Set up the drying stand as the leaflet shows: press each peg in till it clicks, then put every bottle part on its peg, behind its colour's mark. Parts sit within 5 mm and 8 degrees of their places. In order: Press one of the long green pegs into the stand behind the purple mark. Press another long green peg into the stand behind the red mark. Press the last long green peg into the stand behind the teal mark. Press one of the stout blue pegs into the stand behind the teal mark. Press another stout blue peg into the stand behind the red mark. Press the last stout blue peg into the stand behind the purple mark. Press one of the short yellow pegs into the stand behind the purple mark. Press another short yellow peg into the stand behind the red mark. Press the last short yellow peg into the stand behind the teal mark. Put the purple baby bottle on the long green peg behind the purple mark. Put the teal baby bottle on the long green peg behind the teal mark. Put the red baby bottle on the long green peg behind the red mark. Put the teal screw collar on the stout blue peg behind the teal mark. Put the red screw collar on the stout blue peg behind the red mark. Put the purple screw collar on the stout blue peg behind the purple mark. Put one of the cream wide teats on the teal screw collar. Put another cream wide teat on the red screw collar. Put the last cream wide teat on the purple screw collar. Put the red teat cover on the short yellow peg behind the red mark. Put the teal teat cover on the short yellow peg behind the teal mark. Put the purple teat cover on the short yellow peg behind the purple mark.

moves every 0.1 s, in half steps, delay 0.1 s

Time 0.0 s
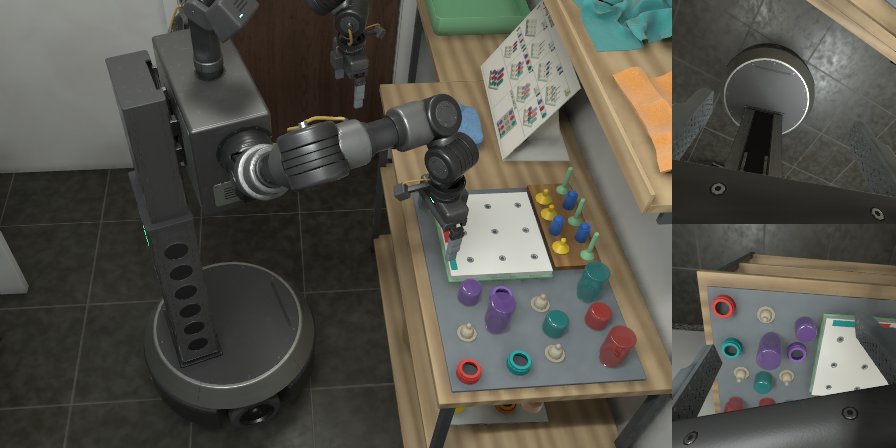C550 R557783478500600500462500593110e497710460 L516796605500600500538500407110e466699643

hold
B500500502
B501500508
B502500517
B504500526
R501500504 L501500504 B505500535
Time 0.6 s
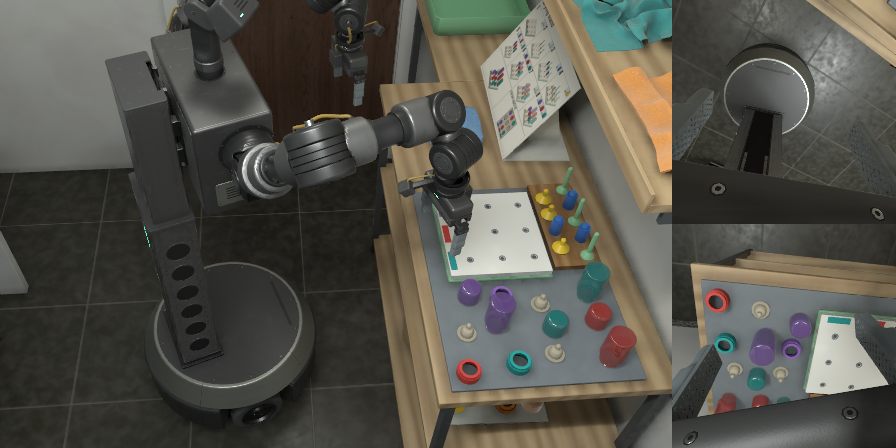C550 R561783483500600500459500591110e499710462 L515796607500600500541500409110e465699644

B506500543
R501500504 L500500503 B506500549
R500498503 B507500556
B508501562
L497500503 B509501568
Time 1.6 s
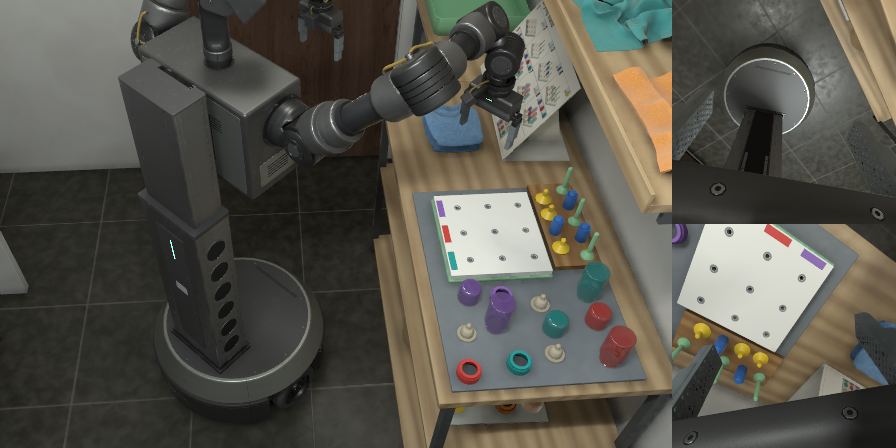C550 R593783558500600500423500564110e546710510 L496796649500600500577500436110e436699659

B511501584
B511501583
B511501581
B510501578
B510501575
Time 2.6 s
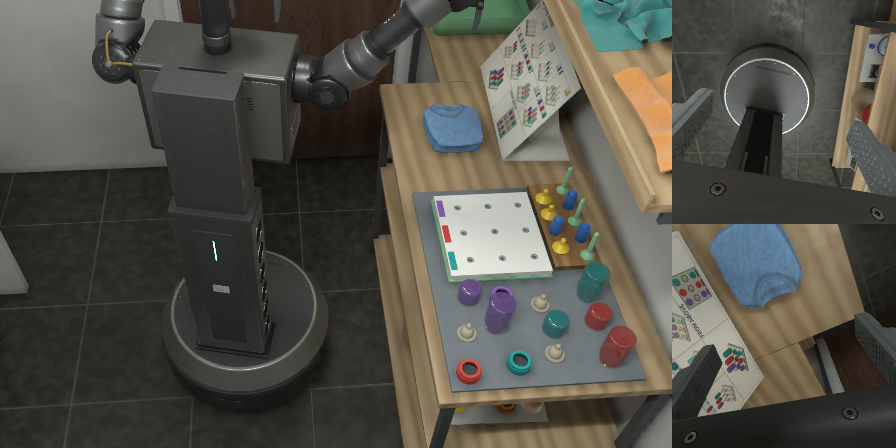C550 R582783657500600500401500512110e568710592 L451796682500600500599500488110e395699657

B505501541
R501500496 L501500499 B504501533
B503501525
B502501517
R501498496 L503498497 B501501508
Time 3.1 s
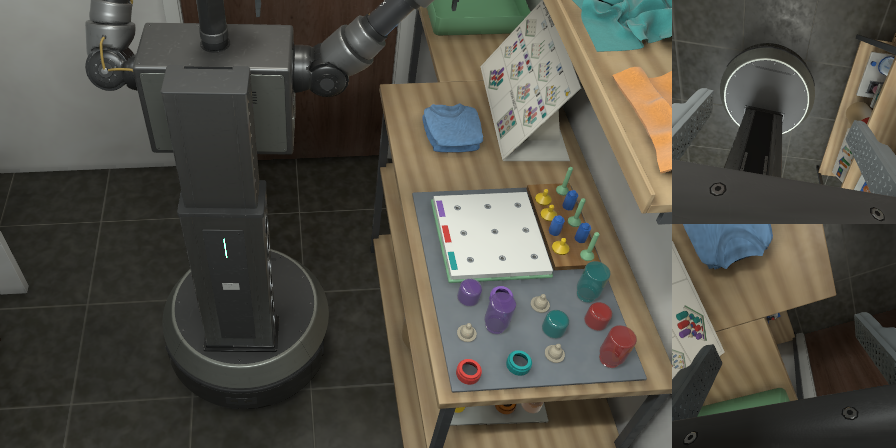C550 R571783677500600500400500499110e566710613 L439796685500600500600500501110e385699653

B497500502
B489500501
B478500503
L500498494 B467500506
B458500509
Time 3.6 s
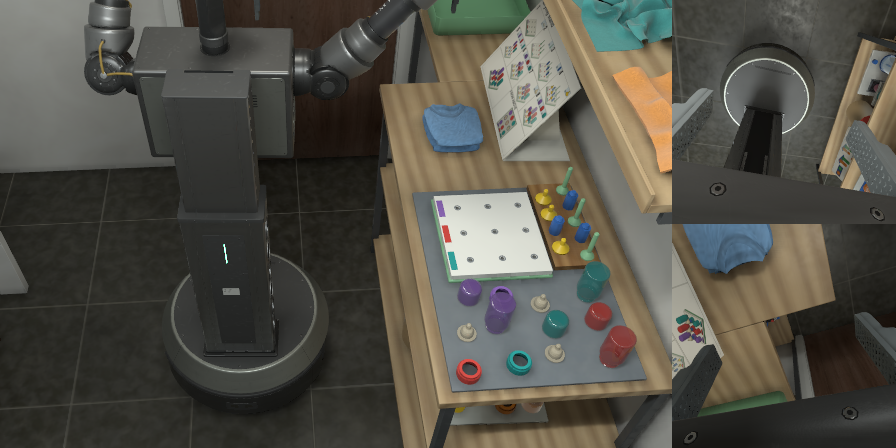C550 R571783672500600499400500499110e566710610 L439796679500600500600500501110e385699648

B450500510
B444499510
B439499510
B434499509
B432499508
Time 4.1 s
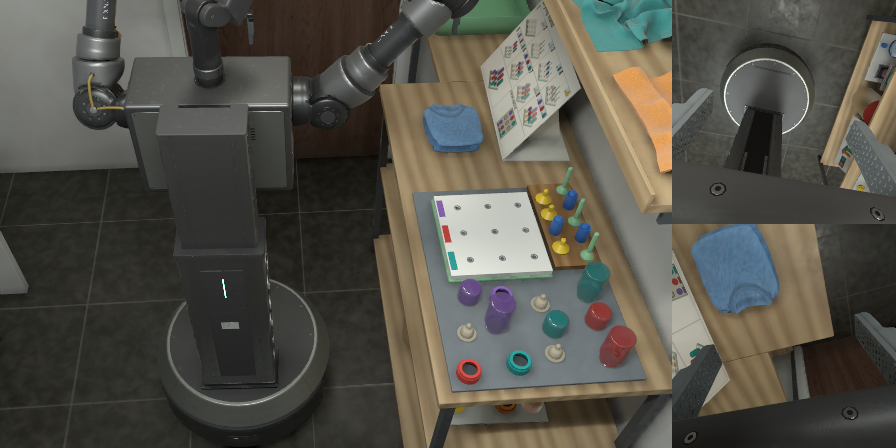C550 R569783643500600500400500496110e566710579 L436796646500600500600500504110e384699611

B431499509
B433499508
B437499507
B441499506
B447499505
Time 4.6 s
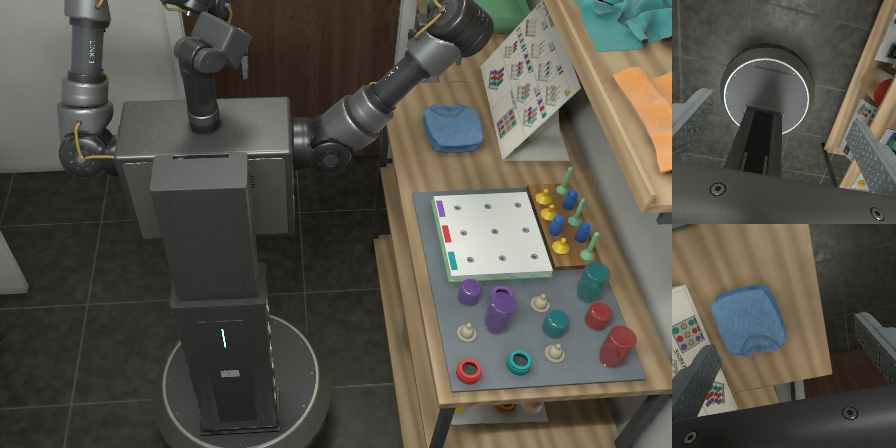C550 R568783611500600500400500493110e567710548 L436796610500600500600500507110e384699575

B455500504
B465500503
R500502506 B474500503
B484500502
hold
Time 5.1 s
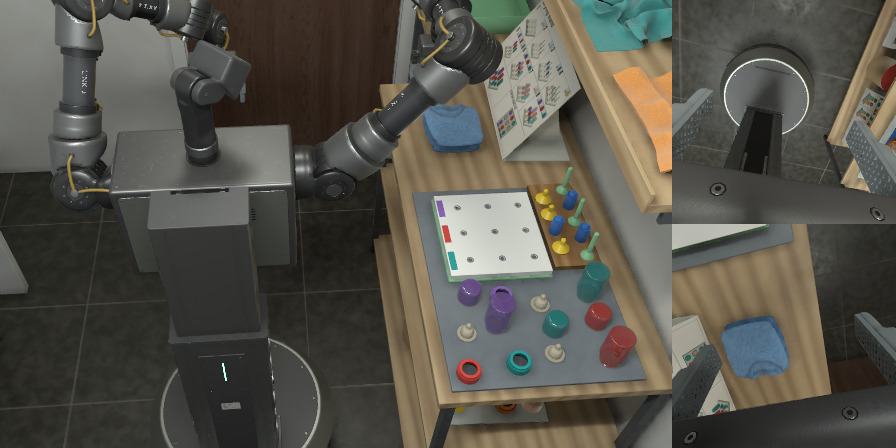C550 R569783595500600500400500491110e568710532 L436796592500600500600500509110e384699556

hold
hold
hold
hold
hold
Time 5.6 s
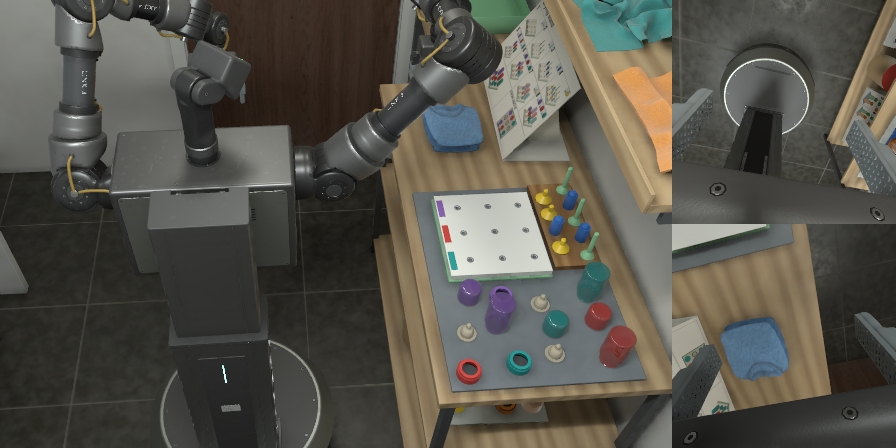C550 R569783595500600500400500491110e568710532 L436796593500600500600500509110e384699556

hold
hold
hold
hold
R513518473500510500460e508504475
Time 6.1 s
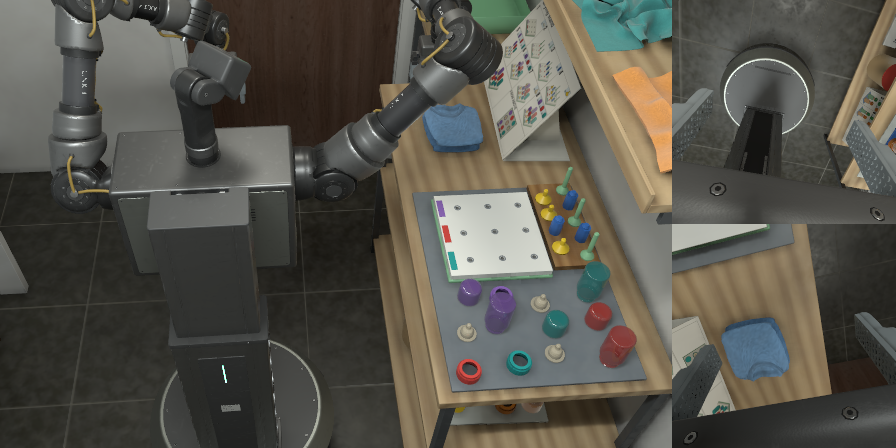C550 R569783595500600500400500491110e568710532 L436796593500600500600500509110e385699557

R527538448500522500460e524516450
R538554428500530500460e531524432
R542560421500534500460e531528426
R541560419500536500460e534536426
R540558421500536500460e532540428
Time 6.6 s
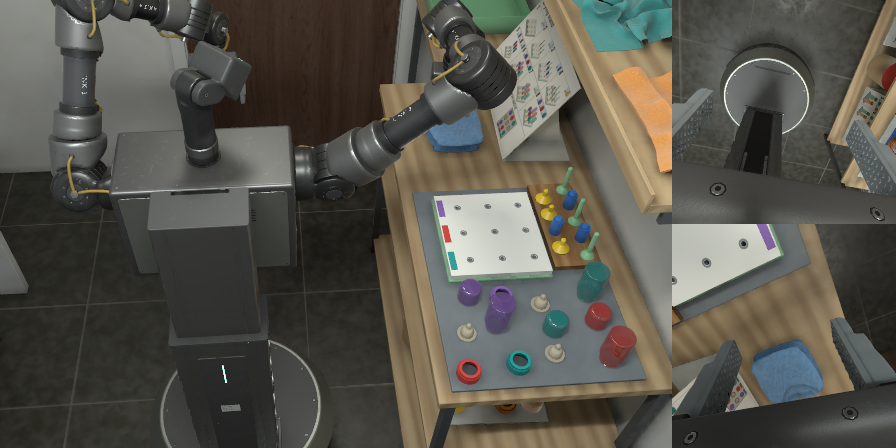C550 R578796578500600500401500517069e576717516 L436796593500600500600500509110e384699557

R541560422500534500461e515526431
R542560421500534500500e507524434
R542558418499536499500
R541558419499534499500
R538556425499532499500
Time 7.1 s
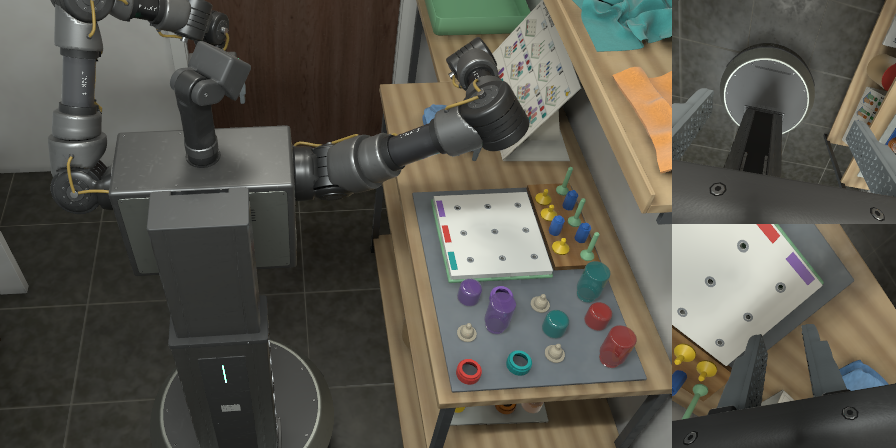C550 R588810560500600500410500544030e579723501 L436796593500600500600500509110e384699557

R532548436500528500500
R520528460500518500500
hold
hold
hold
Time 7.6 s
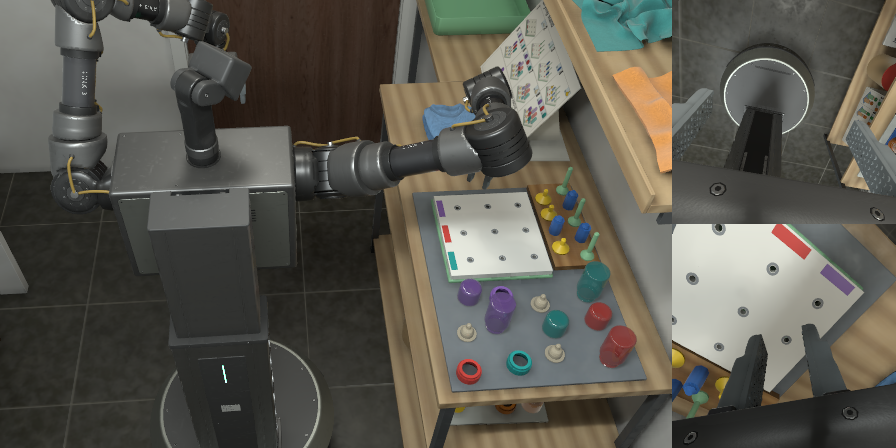C550 R593818549500600501419499558030e580729491 L436796593500600500600500509110e384699556

hold
R530506513499492499500
R561512527500482500500
R585518540500474500500
R598520547500472500500
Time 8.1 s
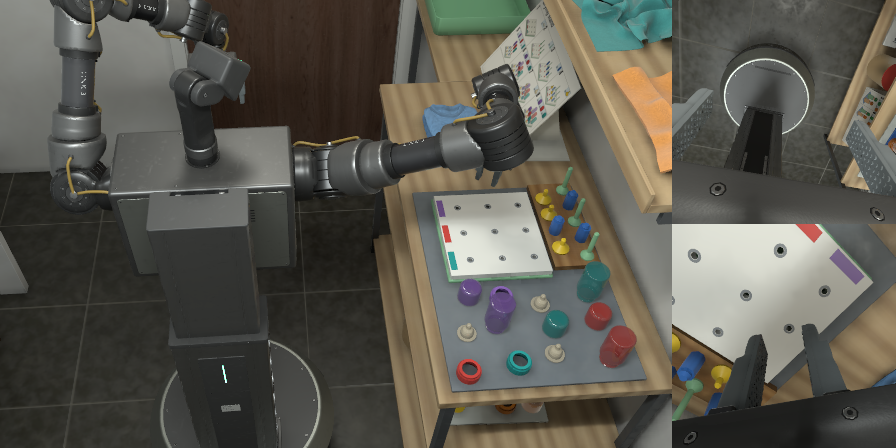C550 R601819553500600500414500551030e582730495 L436796593500600500600500509110e384699556

R603522549499470499500
R605522548500468497500
R603520547501468499500
R602520548501470499500
R598520547500470497500
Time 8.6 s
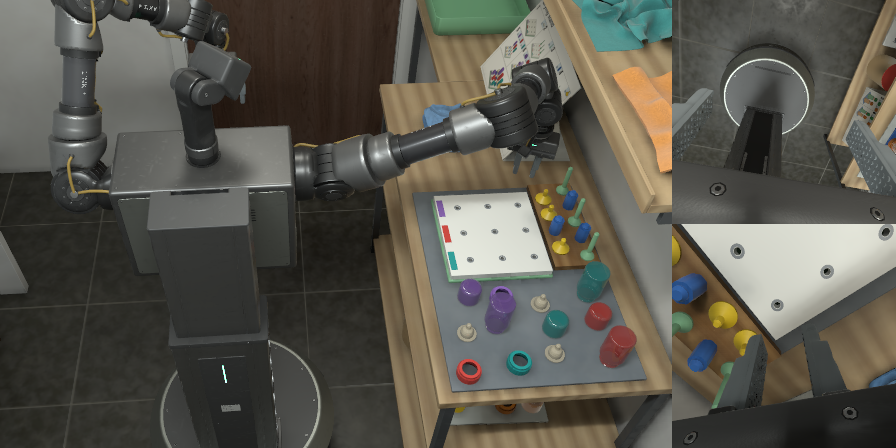C550 R627825565499600500404499527030e589736515 L436796593500600500600500509110e384699556

R593520542500472497500
R583518538501474499500
R575516535501478499500
R571514534501480499500
R571518534501480499500e496562581
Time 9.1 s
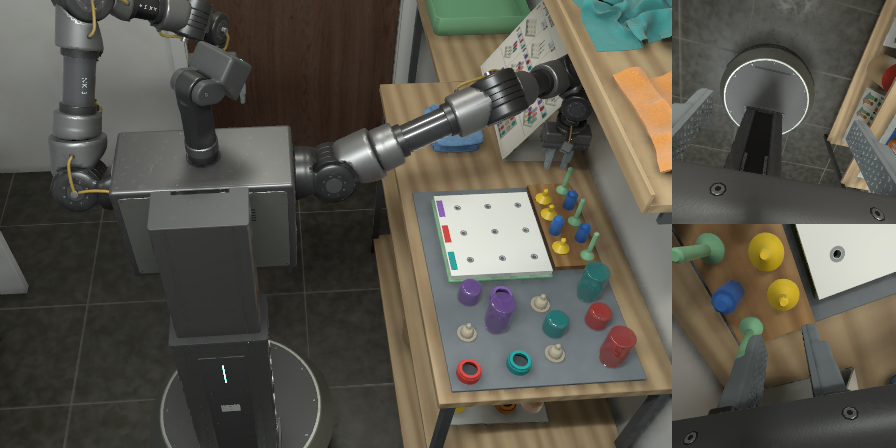C550 R651830576499600500400499503030e591750547 L436796593500600500600500509110e384699556

R569526532501480499500e501578561
R548522523500484497500
R524512510
hold
hold
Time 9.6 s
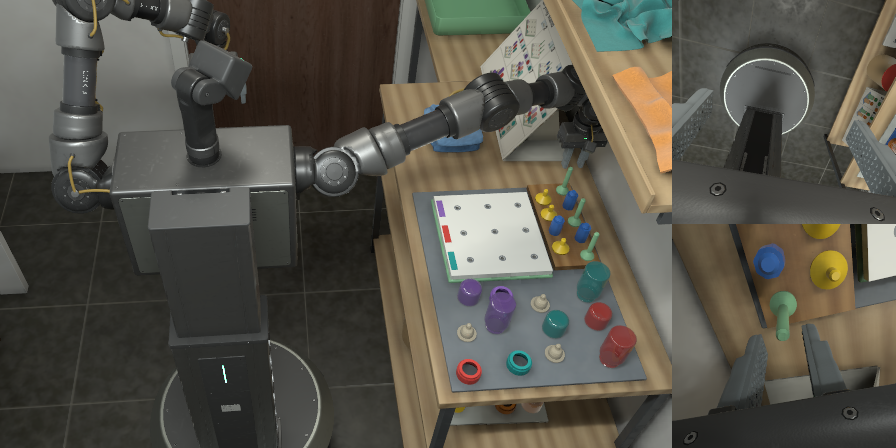C550 R661834580500600500400500493030e591762556 L436796593500600500600500509110e385699557

hold
R501524501
R504550504
R503556503
R501544501
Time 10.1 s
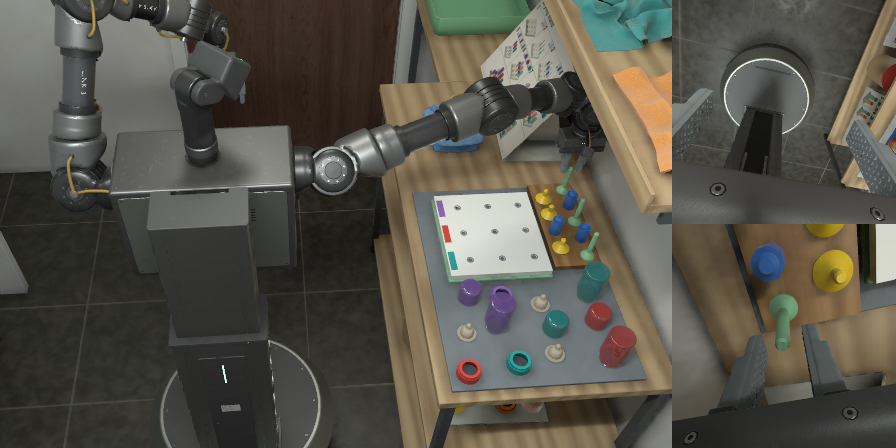C550 R661840581500600500400500493030e591764556 L436796593500600500600500509110e385699557

R499524499
R499508499
hold
hold
hold
R500500500500500500470
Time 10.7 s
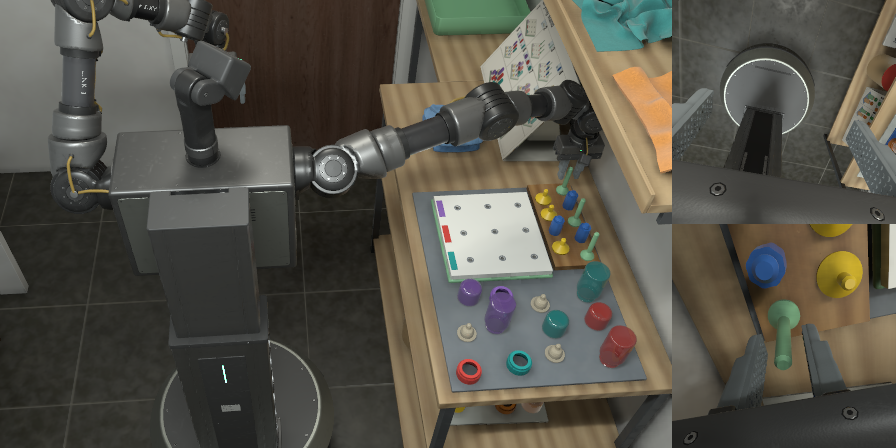C550 R661845581501600500400501493030e592768556 L436796593500600500600500509110e385699557

hold
hold
hold
hold
hold
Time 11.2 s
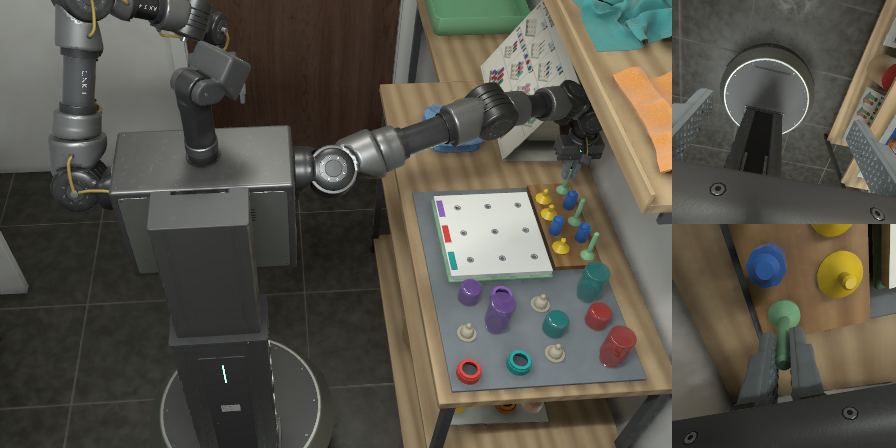C550 R661845581501600500400501493010e592768556 L436796593500600500600500509110e385699557

R500486500
R500462500
R490440499
R477426492
R460434483
R442454473
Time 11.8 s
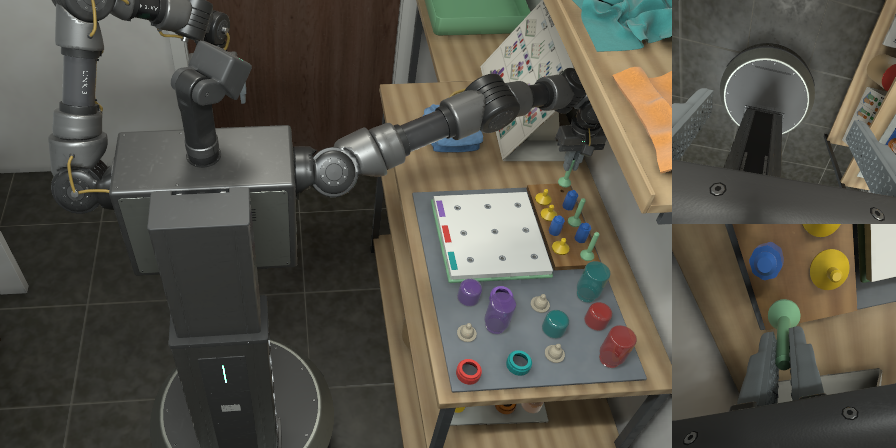C550 R659833580501600501400501493010e590755553 L436796593500600500600500509110e385699557

R428474465
R419488459
R415498458
R414510459e496458408
R415520460
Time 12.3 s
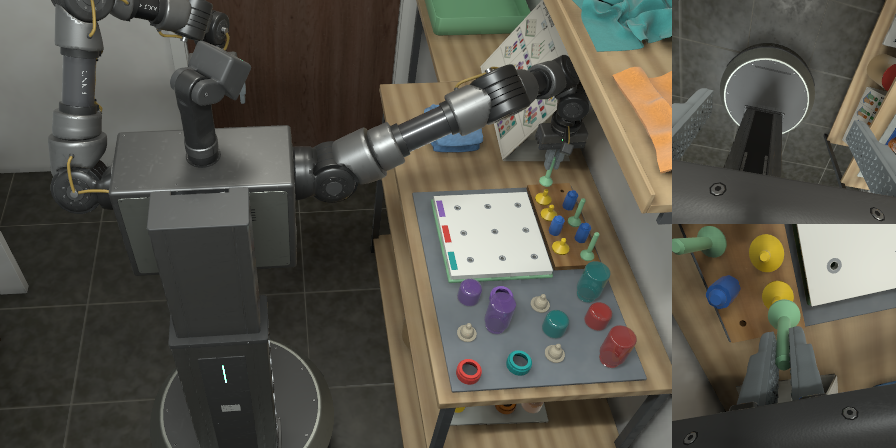C550 R640828571501600501400501492010e590738530 L436796593500600500600500509110e385699557

R434536470
R456546482
R480536492
R493518499
hold
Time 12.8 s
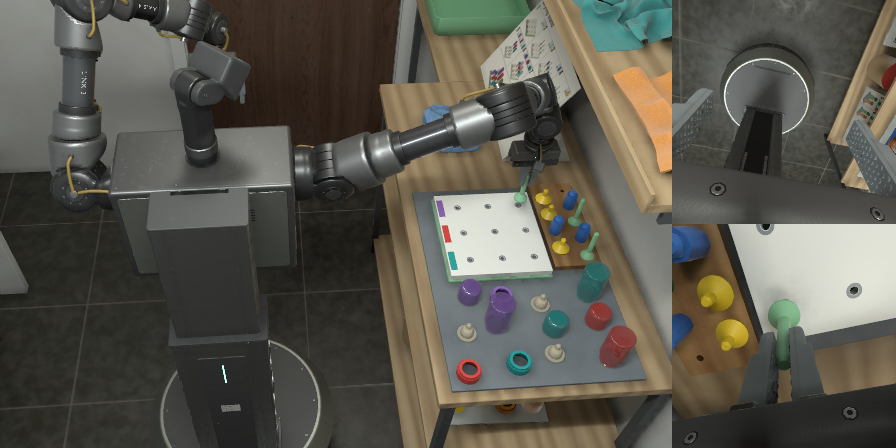C550 R628836565501600500400501492010e590738521 L436796593500600500600500509110e385699557

hold
hold
R500498500
hold
R500508500
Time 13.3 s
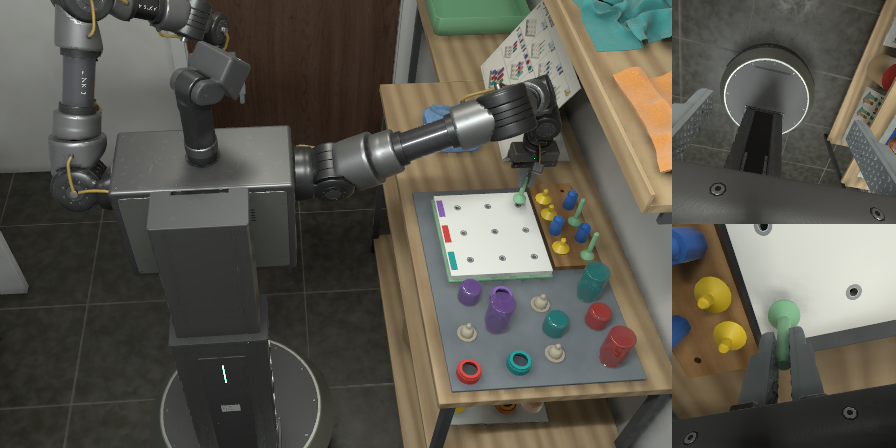C550 R628837565501600500400501492010e590738521 L436796593500600500600500509110e385699557

R500518500
R500522500
R500522500
R500524500
R500528500
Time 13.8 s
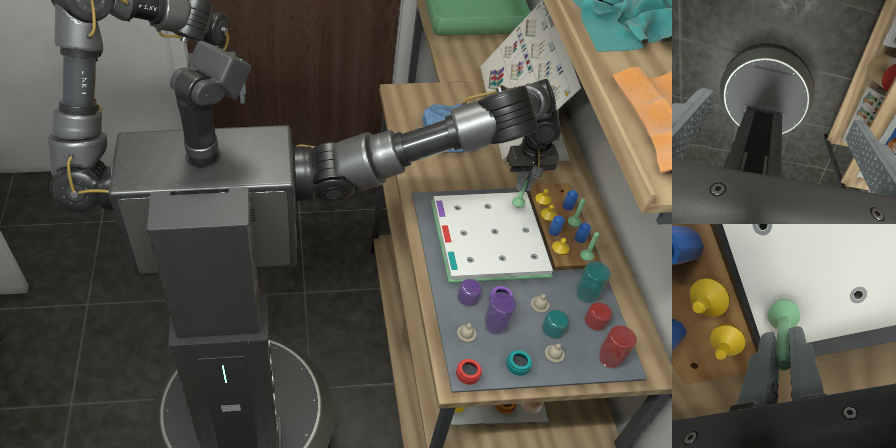C550 R628840565500600500400500492010e592741522 L436796593500600500600500509110e385699557

R500524500
hold
R500506500
R500498500
R500496500
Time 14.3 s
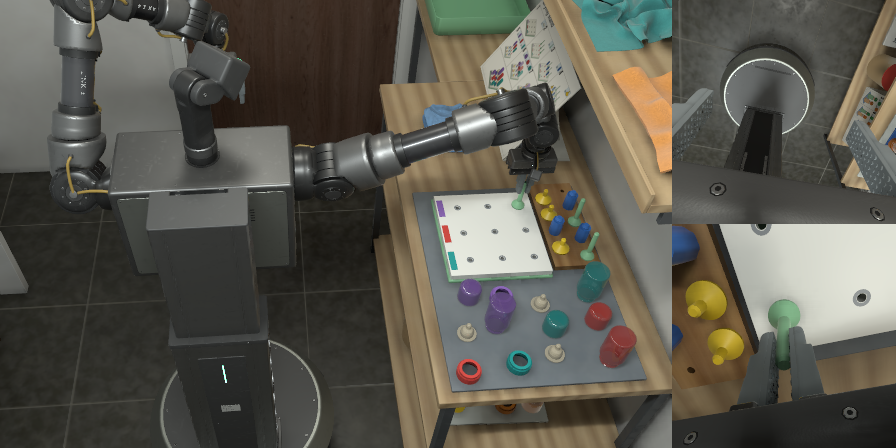C550 R628842565501600500400501492010e592742522 L436796593500600500600500509110e385699557

hold
hold
R500496500500500500519
hold
hold
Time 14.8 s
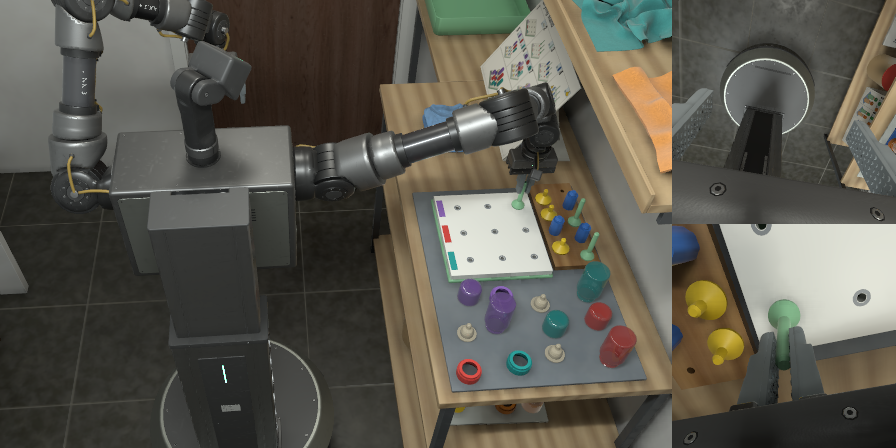C550 R628842565500600500400500492010e592742522 L436796593500600500600500509110e385699557

hold
hold
hold
R500496500
R500472500
R503442497
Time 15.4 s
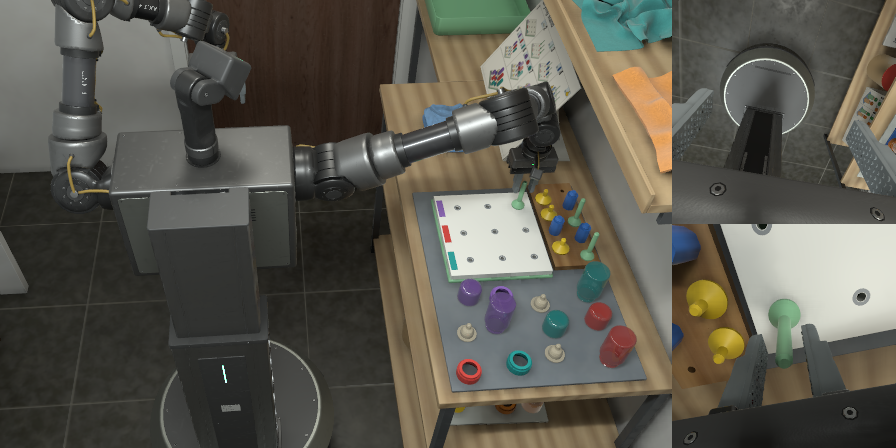C550 R628841565500600500400500492029e592741522 L436796593500600500600500509110e385699557

R521430490
R545436483
R574464474
R595492467
R605514463
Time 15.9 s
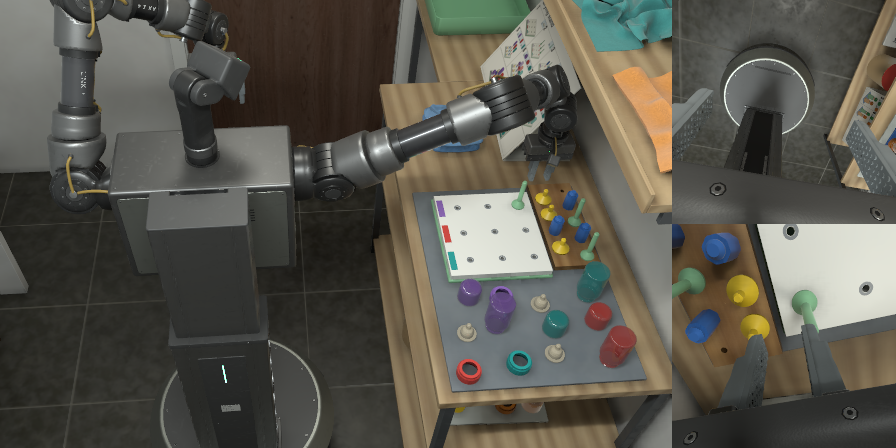C550 R637827562500600500400500492029e589736524 L436796593500600500600500509110e385699557

R605522463
R590526469
R574528474
R545520483
hold
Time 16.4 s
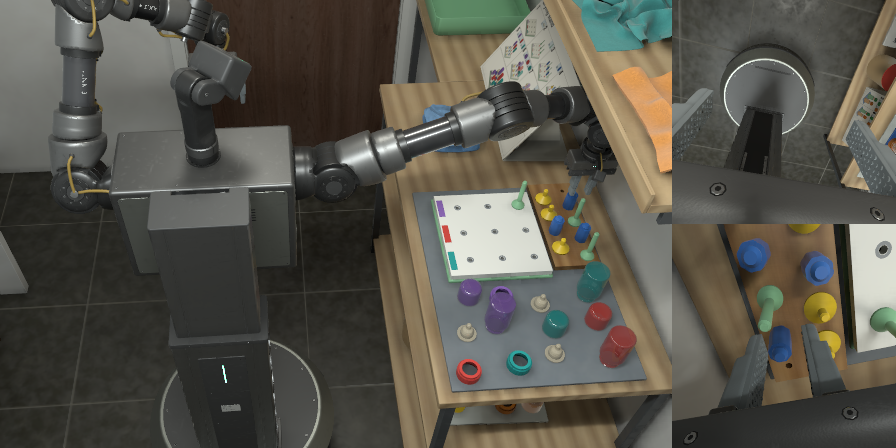C550 R661833554499600500400499492029e594753537 L436796593500600500600500509110e384699557

hold
hold
hold
hold
R501526501
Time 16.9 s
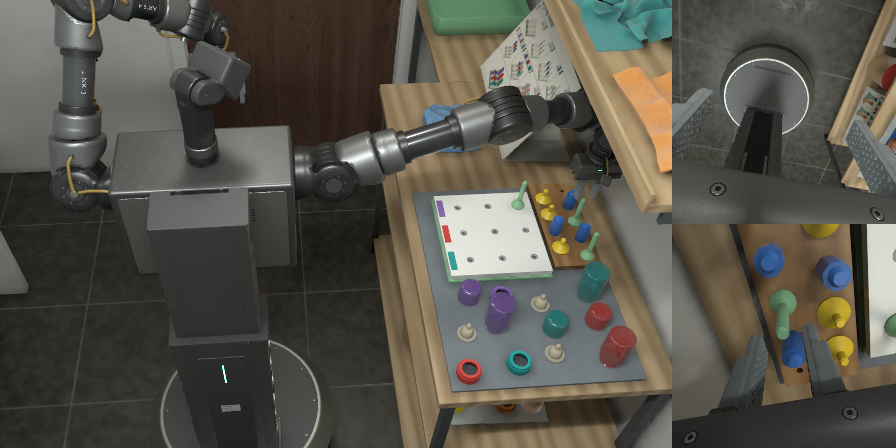C550 R663834553500600500400500492029e595755538 L436796593500600500600500509110e385699557

R501548501
R501556499
R501544501
R500526500
hold
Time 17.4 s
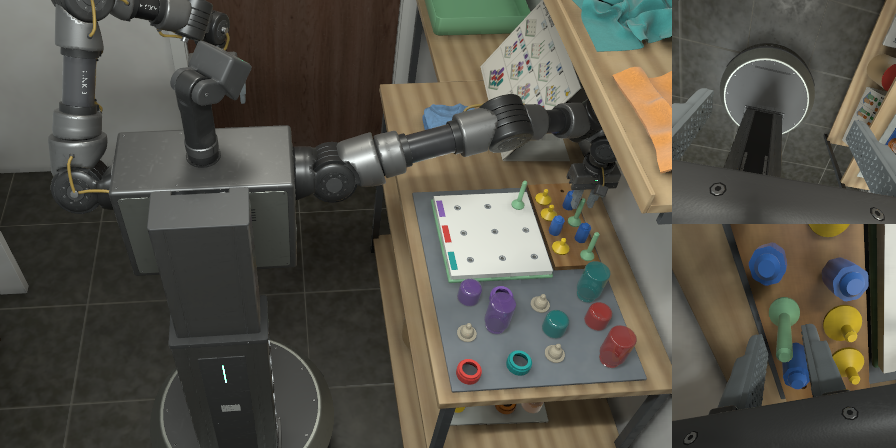C550 R663843553500600500400500493029e596761538 L436796593500600500600500509110e385699557

hold
hold
R500500500
R500500500500500500470
hold
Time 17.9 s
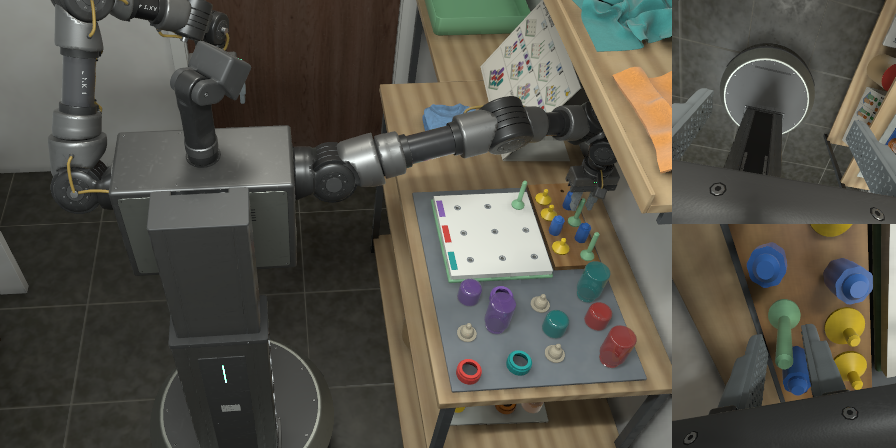C550 R663845554500600500400500492029e597762538 L436796593500600500600500509110e385699557

hold
hold
hold
hold
R500484500
R500458500
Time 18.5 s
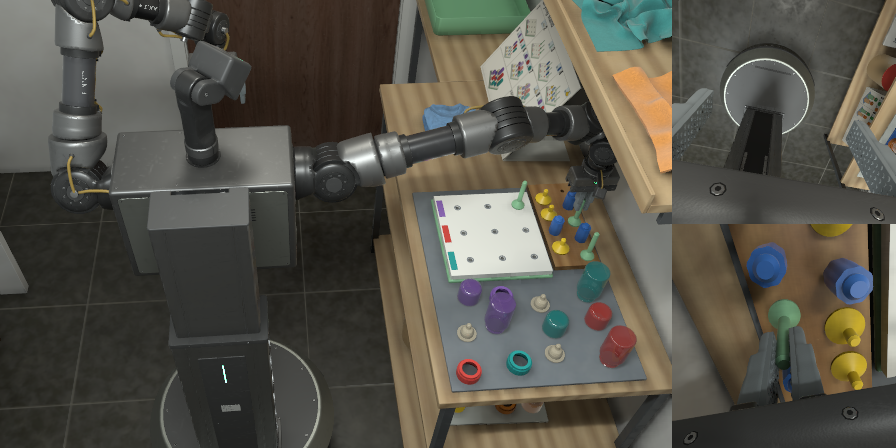C550 R663844554500600500400500493010e596761538 L436796593500600500600500509110e385699557

R493430499
R482410496
R462414490
R436436482e474406441
R414462476e470408411
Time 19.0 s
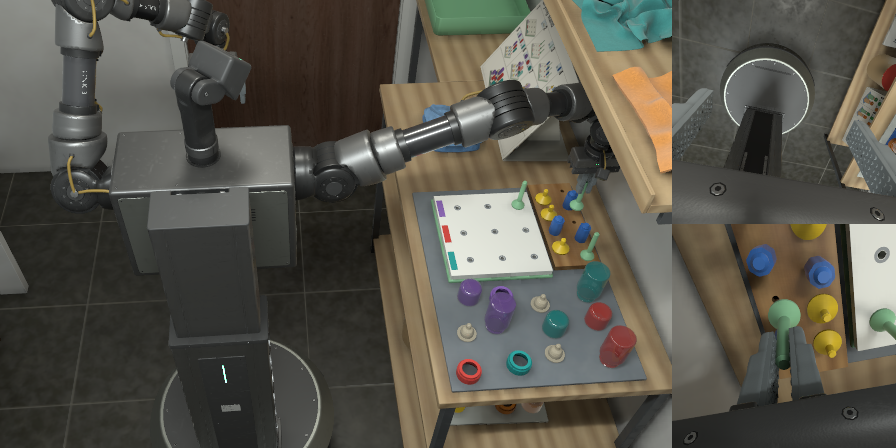C550 R659826553501600500400501492010e594749535 L436796593500600500600500509110e385699557

R398482469
R395504469
R401528472
R421550480
R450566490
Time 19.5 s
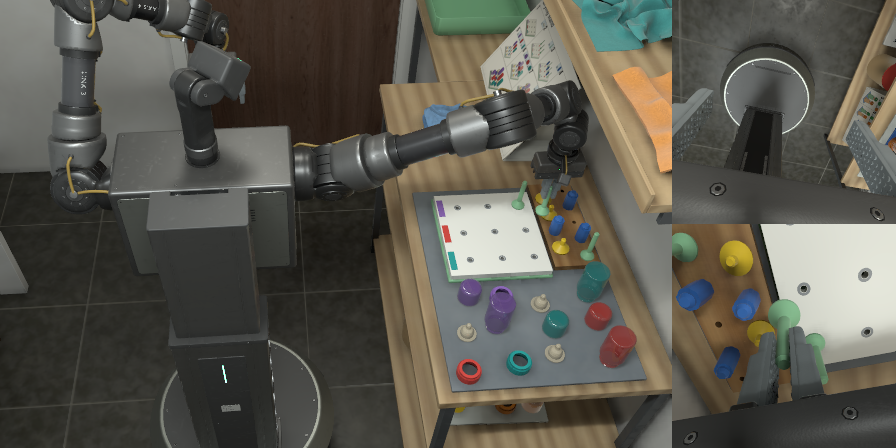C550 R633828545501600500400501492010e587734507 L436796593500600500600500509110e385699557

R477564497
R493538499
hold
hold
hold
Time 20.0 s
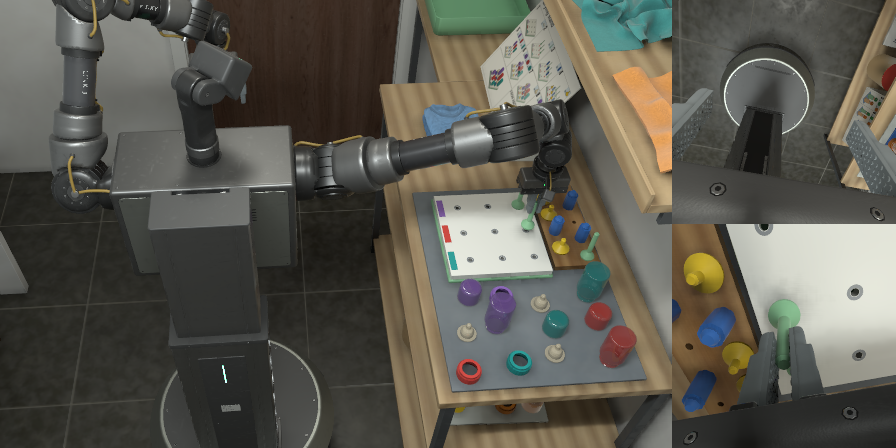C550 R630837544500600500400500492010e589738505 L436796593500600500600500509110e385699557

hold
R501510501
R501520501
R501524501
R500522500
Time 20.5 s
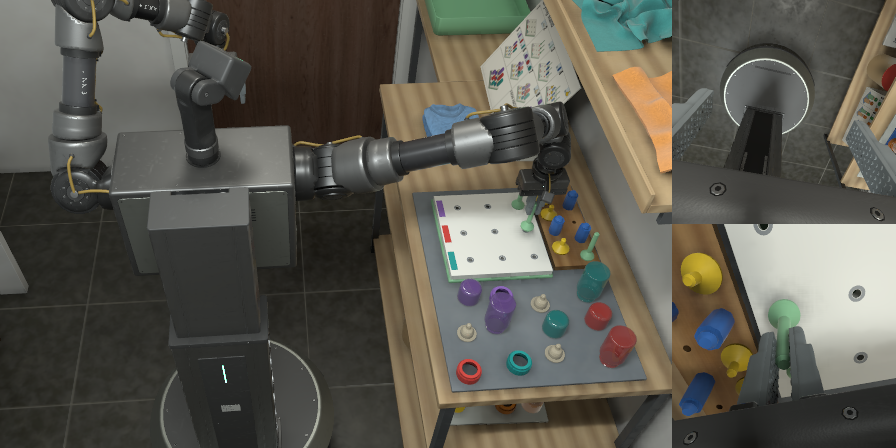C550 R630839544500600500400500492010e589739505 L436796593500600500600500509110e385699557

R499524501
R499528501
R500524500
R501518501
R501508501
